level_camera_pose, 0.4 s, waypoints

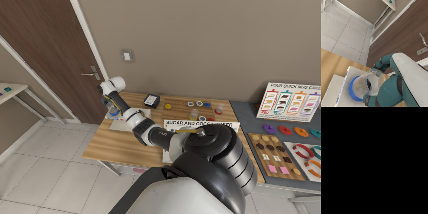R -343 541 517, 0 100 0, -94 0 35, 50, tips 15 15 125, 24 80 126, 6 80 125, -9 40 61, -21 40 55. Base. Head -49 47. Camera 757, 0 73 68, 100 0 0
R414635379500600500406500535050t500500500i500500500m500500500r500500500l500500500 B500500500 E500500

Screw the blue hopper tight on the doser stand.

R414635379500600500472500596036t500508499i499496500m500494499r500501496l500501497
